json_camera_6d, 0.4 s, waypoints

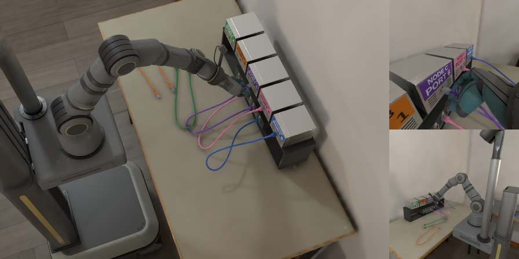R 173 -137 1647, 62 0 78, 49 79 -38, 2, tips 14 29 91, 15 49 93, 5 37 53. Base. Camera 2351, 2 -45 -89
{"arm": {"position": [0.173, -0.137, 1.647], "rotation": [0.615, -0.619, -0.488, 0.486, 0.786, -0.383], "gripper": 0.002, "thumb": [0.014, 0.029, 0.091], "index": [0.015, 0.049, 0.093], "middle": [0.005, 0.037, 0.053]}, "base": [0.000, 0.000, 0.000]}

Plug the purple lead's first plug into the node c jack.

{"arm": {"position": [0.173, -0.139, 1.646], "rotation": [0.721, -0.553, -0.418, 0.403, 0.825, -0.397], "gripper": 0.000, "thumb": [0.020, 0.054, 0.069], "index": [0.022, 0.022, 0.068], "middle": [0.006, 0.037, 0.053]}, "base": [0.000, 0.000, 0.000]}
